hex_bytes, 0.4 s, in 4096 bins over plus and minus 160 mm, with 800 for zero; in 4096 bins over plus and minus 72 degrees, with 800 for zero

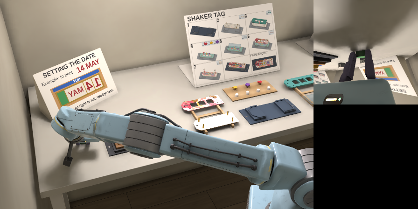R -270 866 929, -3 87 49, -100 0 -6, 23. Base. Camera 885, 0 60 80, 100 0 0

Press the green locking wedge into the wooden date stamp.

70E7A463278C81A734D12800800800
